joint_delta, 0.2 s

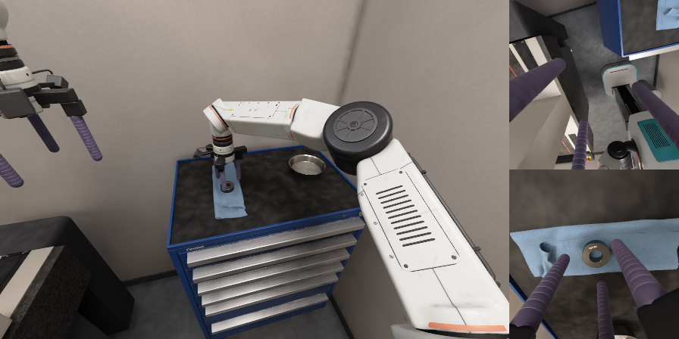R joints 117 10 54 61 100 95 59, 734 -61 47, -1 0 -100, 77 64 -1, 75. L joints 159 38 42 90 -1 -120 73, 544 266 307, 0 0 -100, 0 -100 0, 116. Torso joints 703. Camera 142 -20 517, 79 -19 -58, -24 -97 0

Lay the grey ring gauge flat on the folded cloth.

R548519499539508525499512 L501500500501500500500500
